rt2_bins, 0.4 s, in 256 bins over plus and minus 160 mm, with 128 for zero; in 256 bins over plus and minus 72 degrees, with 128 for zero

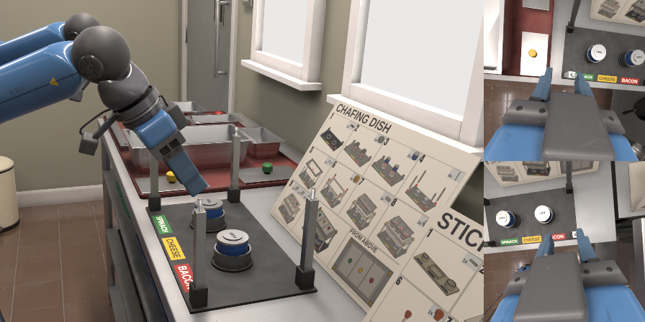R 537 -458 213, 55 1 -84, 5 -100 2, 46. L 539 -83 208, 55 -2 -84, -7 -100 -2, 46. Base. Camera 351 -1157 490, 34 88 -32, 94 -34 4

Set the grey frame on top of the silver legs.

0 121 194 135 122 136 150 129 120 182 116 134 136 107 130 128 128 128
